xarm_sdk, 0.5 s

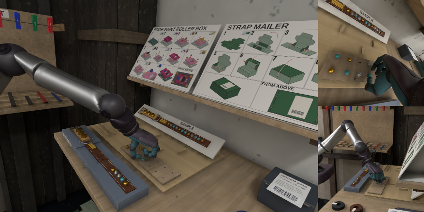R 587 -188 24, 0 0 -100, 90 -43 0, 11, tips 18 29 106, 17 66 108, 6 43 74, -10 40 66, -22 39 60. Base. Camera 207 -605 402, 69 66 -30, 71 -70 8
arm.set_servo_cartesian([586.6, -187.6, 24.2, -180.0, 0.0, 64.8])
arm.set_gripper_position(95)
arm.move_thumb(17.8, 28.8, 106.0)
arm.move_index(17.4, 65.6, 107.8)
arm.move_middle(5.9, 43.4, 73.8)
arm.move_ring(-9.8, 40.0, 66.1)
arm.move_little(-21.7, 38.8, 59.7)
base.move(0.0, 0.0, 0.0)

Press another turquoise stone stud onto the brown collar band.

arm.set_servo_cartesian([586.2, -187.8, 13.7, -180.0, 0.1, 64.8])
arm.set_gripper_position(94)
arm.move_thumb(17.8, 28.7, 106.0)
arm.move_index(17.4, 65.8, 108.1)
arm.move_middle(5.8, 43.9, 73.6)
arm.move_ring(-9.8, 39.9, 66.1)
arm.move_little(-21.4, 38.8, 59.7)
base.move(0.0, -0.1, 0.0)
